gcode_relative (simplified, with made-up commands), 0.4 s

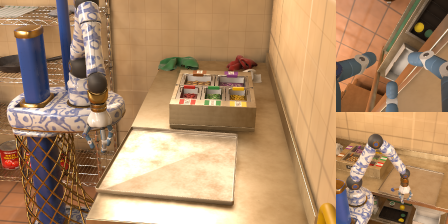R 223 -321 49, -1 -1 -100, 100 0 -1, 50, tips 0 -33 146, 28 17 146, -28 16 146. Base. Camera 678 -1725 814, -13 91 -40, 99 14 -1

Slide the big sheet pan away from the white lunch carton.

G91 G1 X3.5 Y1.3 Z-30.5 A0.0 B0.0 C0.0 S49.9
